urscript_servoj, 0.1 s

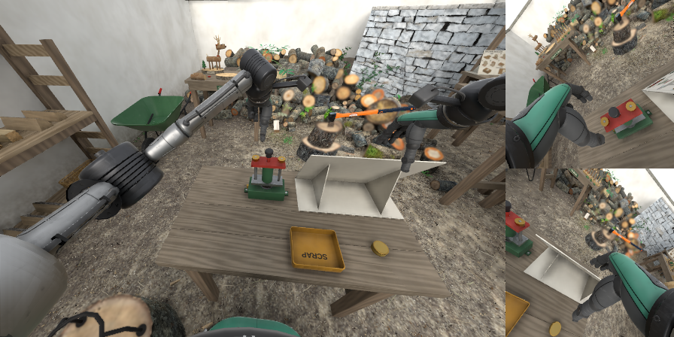R joints 52 72 -32 114 -114 81 -147, 487 -324 347, 0 0 -100, 100 0 0, 96, tips 15 -12 123, 21 106 124, 4 106 125, -13 107 122, -28 104 102. L joints 74 12 -53 79 34 -93 46, 601 18 333, -1 1 -100, -100 1 1, 76, tips 15 0 124, 24 -89 126, 6 -93 125, -10 -40 66, -22 -39 60. Torso joints 347. Base. Head 5 40. Camera 101 7 611, 74 7 -67, 9 -100 0
servoj([0.9091, 1.2504, -0.5638, 1.9942, -1.9909, 1.4206, -2.5601]) # right
rq_move(0) # right
set_thumb([0.015, -0.012, 0.123]) # right
set_index([0.021, 0.106, 0.124]) # right
set_middle([0.004, 0.106, 0.125]) # right
set_ring([-0.013, 0.107, 0.122]) # right
set_little([-0.028, 0.104, 0.102]) # right
servoj([1.2863, 0.2150, -0.9301, 1.3781, 0.5995, -1.6175, 0.8005]) # left
rq_move(53) # left
set_thumb([0.015, 0.000, 0.124]) # left
set_index([0.024, -0.089, 0.126]) # left
set_middle([0.006, -0.093, 0.125]) # left
set_ring([-0.010, -0.040, 0.066]) # left
set_little([-0.022, -0.039, 0.060]) # left
set_torso([0.347])
set_base([0.000, 0.000, 0.0000])
set_head([0.0895, 0.6964])

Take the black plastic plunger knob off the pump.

servoj([0.9120, 1.2509, -0.5622, 1.9962, -1.9888, 1.4247, -2.5593]) # right
servoj([1.2600, 0.2091, -0.9559, 1.3551, 0.5850, -1.5634, 0.8087]) # left
rq_move(110) # left
set_thumb([0.015, -0.014, 0.124]) # left
set_index([0.024, -0.079, 0.126]) # left
set_middle([0.006, -0.081, 0.125]) # left
set_ring([-0.009, -0.040, 0.066]) # left
set_little([-0.021, -0.039, 0.060]) # left
set_torso([0.345])
set_base([0.000, 0.000, 0.0002])
set_head([0.0905, 0.6964])
